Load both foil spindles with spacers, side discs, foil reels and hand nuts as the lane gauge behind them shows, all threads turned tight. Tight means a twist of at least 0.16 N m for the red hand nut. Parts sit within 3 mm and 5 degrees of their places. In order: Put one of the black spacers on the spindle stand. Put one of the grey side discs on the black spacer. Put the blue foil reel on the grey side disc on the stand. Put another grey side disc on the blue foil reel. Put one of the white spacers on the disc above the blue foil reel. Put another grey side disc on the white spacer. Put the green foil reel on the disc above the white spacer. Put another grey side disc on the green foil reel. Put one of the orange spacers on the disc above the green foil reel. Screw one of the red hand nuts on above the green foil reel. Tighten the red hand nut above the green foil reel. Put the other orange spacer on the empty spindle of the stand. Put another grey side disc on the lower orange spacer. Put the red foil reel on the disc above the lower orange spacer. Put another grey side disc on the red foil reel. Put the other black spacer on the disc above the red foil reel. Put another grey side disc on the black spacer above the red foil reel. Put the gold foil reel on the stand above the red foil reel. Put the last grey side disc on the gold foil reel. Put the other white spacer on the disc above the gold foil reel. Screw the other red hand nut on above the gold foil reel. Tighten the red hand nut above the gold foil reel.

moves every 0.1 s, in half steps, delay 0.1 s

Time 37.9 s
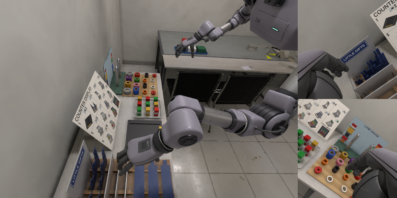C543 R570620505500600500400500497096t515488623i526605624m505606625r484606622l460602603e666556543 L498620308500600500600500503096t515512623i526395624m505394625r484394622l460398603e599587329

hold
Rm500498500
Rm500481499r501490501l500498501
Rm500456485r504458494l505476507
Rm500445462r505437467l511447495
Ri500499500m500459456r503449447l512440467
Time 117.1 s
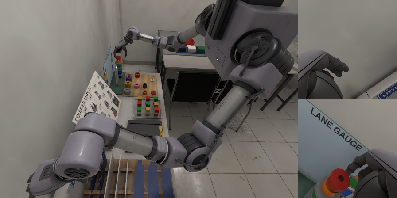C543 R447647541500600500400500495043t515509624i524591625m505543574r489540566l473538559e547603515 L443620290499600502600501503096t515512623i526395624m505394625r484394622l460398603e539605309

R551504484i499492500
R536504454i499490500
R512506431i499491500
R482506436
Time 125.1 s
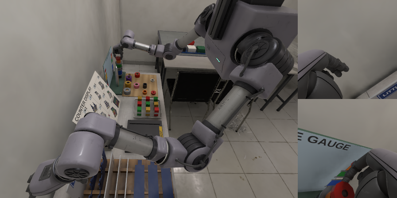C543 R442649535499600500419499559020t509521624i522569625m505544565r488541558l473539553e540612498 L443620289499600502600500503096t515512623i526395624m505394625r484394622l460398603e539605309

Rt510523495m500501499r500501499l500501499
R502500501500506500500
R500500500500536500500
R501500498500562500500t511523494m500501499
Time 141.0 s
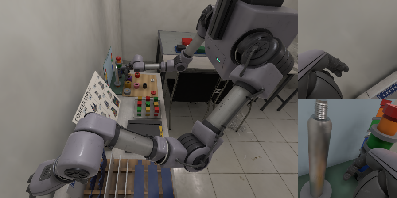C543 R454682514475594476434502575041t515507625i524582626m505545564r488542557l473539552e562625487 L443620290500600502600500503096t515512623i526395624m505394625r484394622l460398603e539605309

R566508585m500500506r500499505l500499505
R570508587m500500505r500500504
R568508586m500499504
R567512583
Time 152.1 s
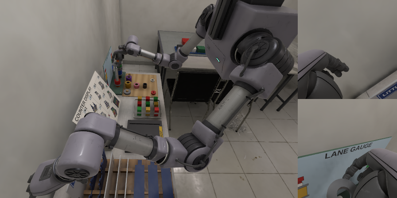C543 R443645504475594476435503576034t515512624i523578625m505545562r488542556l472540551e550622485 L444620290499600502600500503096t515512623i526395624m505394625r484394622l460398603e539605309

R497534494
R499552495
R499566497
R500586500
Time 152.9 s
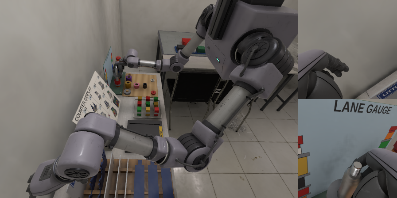C543 R443671503476594476435503576035t515511624i523577625m505545562r488542556l472540551e551624480 L444620290499600502600500503096t515512623i526395624m505394625r484394622l460398603e539605309

R500538500
R499516502
hold
R500500500
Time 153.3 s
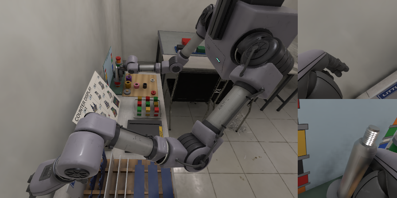C543 R443680503475594476435503576035t515511624i523577625m505545562r488542556l472540551e550624478 L443620290499600502600500503096t515512623i526395624m505394625r484394622l460398603e539605309

R500500500500498500500
hold
R500500500500500500500
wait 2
R501500503t501511500i499490499
R504496505t500504500i500497500
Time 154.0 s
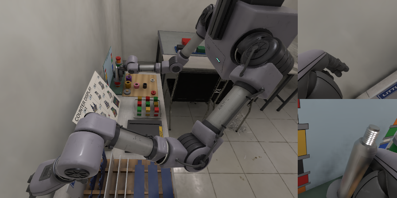C543 R443680503475594476435503576035t515511624i523577625m505545562r488542556l472540551e550624478 L443620290499600502600500503096t515512623i526395624m505394625r484394622l460398603e539605309

R510488510t500499500i500501500
R520480517
R550476522
R580482521t500499500i500502500m500500501r500500501l500500501
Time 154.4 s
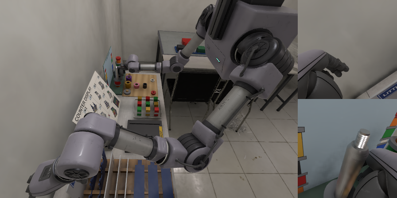C543 R445678505475594476435503576037t515510624i523579626m505545562r488542556l472540551e553625480 L443620289499600502600500503096t515512623i526395624m505394625r484394622l460398603e539605309

R600498512t500496500i501506500m500499505r500499505l500499504
R606512504i501507500m500498507
R608520501t500498500m500498508r500499505l500499504
R608522501m500500506r500499505l500499504
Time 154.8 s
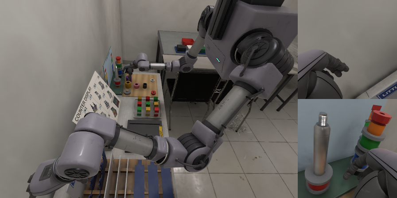C543 R464677508475594476435502576041t515507624i524584626m505544567r488541560l472539554e573627487 L443620290500600502600500503096t515512623i526395624m505394625r484394622l460398603e539605309

R608522501m500501504r500499505l500499504
R607522500m500501503l500499503
R602522499
R595524500
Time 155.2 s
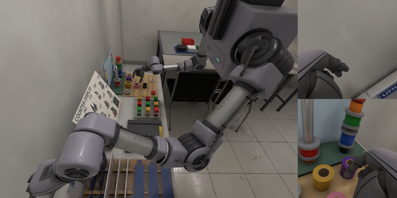C543 R486681508475594476435502576043t515507624i524586626m505544573r489540565l473538559e595624492 L444620290500600503600500503096t515512623i526395624m505394625r484394622l460398603e539605309

R566528499
R535528500
R512518500
hold
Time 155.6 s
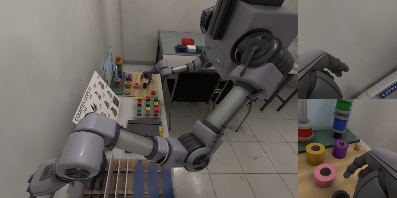C543 R501687508475594476435502576043t515507624i524586626m505544574r489540566l473538559e608620494 L444620290500600502600500503096t515512623i526395624m505394625r484394622l460398603e539605309

hold
hold
R499516502t500501500i500498500
R497530501t500504500i499495500
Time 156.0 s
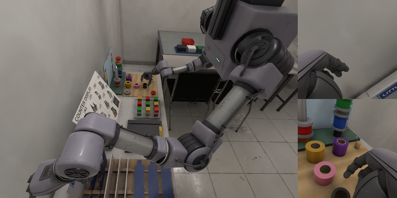C543 R501688508475594476435503576043t515507624i524586626m505544574r489540566l473538559e608620494 L443620290499600502600500503096t515512623i526395624m505394625r484394622l460398603e539605309

R498524499t500508500i499491500
Rt500510500i499490500
Rt500510500i499489500
Rt500508500i499489500
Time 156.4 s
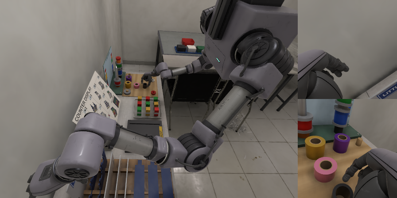C543 R501692508475594476435503576029t515515624i523576626m505544574r489540566l473538559e607622492 L443620290499600502600500503096t515512623i526395624m505394625r484394622l460398603e539605309

Rt500508500i499489500
Rt500509500i499495500
Rt500499500
Rt501504499i499493498m500500499r500500499l500500499
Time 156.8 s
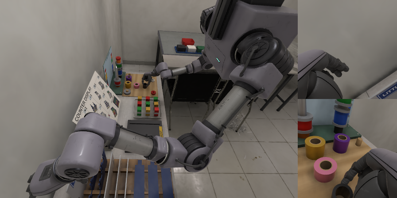C543 R501692508475594476435503576018t514522625i522568626m505544574r489540566l473538559e607622492 L443620290499600502600500503096t515512623i526395624m505394625r484394622l460398603e539605309

Rt501508498i499488496m500500497r500500497l500500497
Rt502512497i499488496
Rt502514497i499487496m500500497r500500497
R500498500m500500497r500500497l500500498
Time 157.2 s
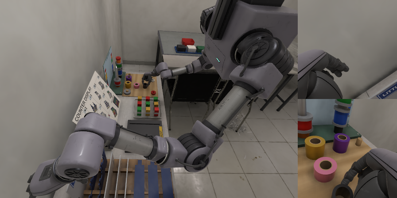C543 R501692508475594476435503576018t514521624i522565625m505544572r489540563l473538556e607622492 L443620290499600502600500503096t515512623i526395624m505394625r484394622l460398603e539605309

R497486501m500500497l500500498
R493470500m500500497r500500497l500500498
R475448499m500500497l500501498
R457430498m500500497r500501497l500501498
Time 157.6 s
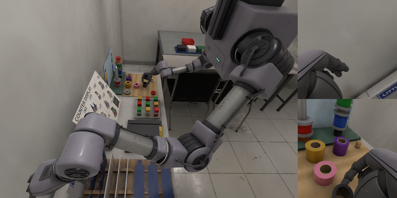C543 R500687508475594476435503576018t514521624i522565625m505544568r489540559l473538554e607621493 L444620290500600502600500503096t515512623i526395624m505394625r484394622l460398603e539605309

R440422495
R433422496m500500497r500501498l500501498
R430422494
R427422494
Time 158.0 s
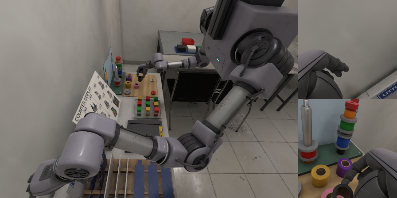C543 R488672507475594476435503576018t514521624i522565625m505544564r488541557l472539552e600622497 L444620290499600502600500503096t515512623i526395624m505394625r484394622l460398603e539605309

R426422496m500501499r500501499l500501499
R429424495
R427424494
R427426494
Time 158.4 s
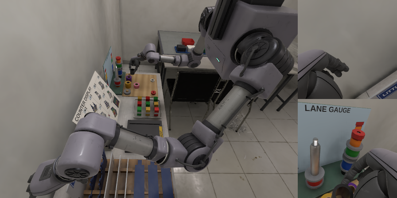C543 R472655506475594476435503576018t514521624i522565625m505545563r488542556l472540551e584624497 L443620290499600502600500503096t515512623i526395624m505394625r484394622l460398603e539605309

R424428495
R421434496
R416450493
R414468492
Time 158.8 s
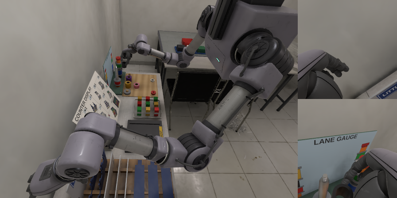C543 R456641505476594475435503576018t514521624i522565625m505545563r488543556l472540550e565624494 L444620290499600502600500503096t515512623i526395624m505394625r484394622l460398603e539605309

R432488493
R455498497502500501500
R479504500
hold
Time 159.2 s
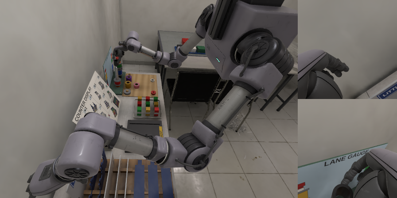C543 R444638504476594476434503575018t514521624i522565625m505545563r488543556l472540550e549621487 L443620290499600502600500503096t515512623i526395624m505394625r484394622l460398603e539605309

hold
hold
R500514500
R498532499
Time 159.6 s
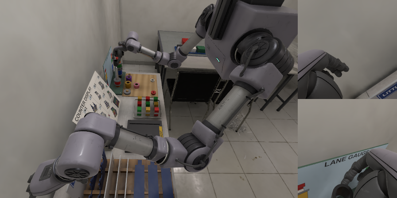C543 R443639504475594476435502576018t514521624i522565625m505545563r488543556l472540550e548621486 L443620290499600502600500503096t515512623i526395624m505394625r484394622l460398603e539605309

R498552499
R500564500
R500582500
R500592500
